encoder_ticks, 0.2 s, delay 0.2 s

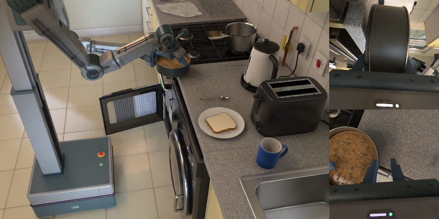R joints 24 -9 91 4 -87 -24, 688 -125 1032, 45 23 -86, 45 -89 0, 28. L joints 4 -10 76 -90 41 166, 631 10 960, 73 -68 -1, 1 -1 100, 58. Torso joints 945. Camera 393 -1428 1861, 12 75 -65, 99 -16 -1
2320,1944,3079,2095,1062,1772,28,2099,1936,2912,1027,2515,3939,58,945

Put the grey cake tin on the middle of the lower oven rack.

2143,1936,3297,2110,1039,1743,28,1961,2006,3065,1113,2476,3933,48,945
